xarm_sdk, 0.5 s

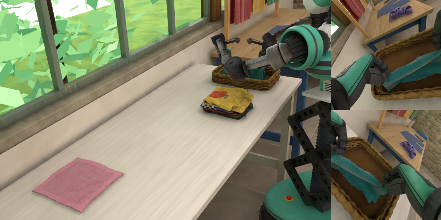R 474 43 105, 9 10 -99, 74 -67 0, 0, tips 16 46 122, 22 57 126, 4 55 125, -12 49 121, -28 52 109. L 611 165 103, -10 -10 -99, -69 72 -1, 0, tips 17 -49 120, 22 -55 125, 3 -56 125, -13 -51 122, -27 -52 109. Base. Camera -1084 1428 880, 80 -39 -45, -47 -88 -7
right.set_servo_cartesian([474.0, 42.8, 105.0, 179.7, -7.7, 48.1])
right.set_gripper_position(0)
right.move_thumb(16.4, 46.4, 121.8)
right.move_index(22.2, 57.0, 126.1)
right.move_middle(3.6, 54.9, 124.9)
right.move_ring(-12.2, 49.5, 121.4)
right.move_little(-27.7, 51.6, 109.5)
left.set_servo_cartesian([610.9, 164.6, 103.2, -179.6, -8.1, -136.1])
left.set_gripper_position(0)
left.move_thumb(17.0, -48.9, 120.5)
left.move_index(21.8, -55.3, 125.3)
left.move_middle(2.9, -56.2, 124.9)
left.move_ring(-12.6, -50.8, 121.8)
left.move_little(-27.4, -52.1, 109.0)
base.move(0.0, 0.0, 0.0)

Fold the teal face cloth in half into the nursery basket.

right.set_servo_cartesian([490.4, 18.1, 84.6, 179.7, -7.7, 47.5])
right.move_thumb(18.3, 67.1, 110.9)
right.move_index(20.2, 38.9, 118.1)
right.move_middle(4.4, 47.3, 121.7)
right.move_ring(-12.2, 49.4, 121.4)
right.move_little(-27.7, 51.5, 109.5)
left.set_servo_cartesian([627.8, 142.1, 82.2, -179.6, -8.0, -136.2])
left.move_thumb(18.7, -65.2, 112.2)
left.move_index(20.4, -40.9, 118.9)
left.move_middle(4.1, -48.2, 120.9)
left.move_ring(-12.6, -50.7, 121.8)
left.move_little(-27.4, -52.0, 109.0)
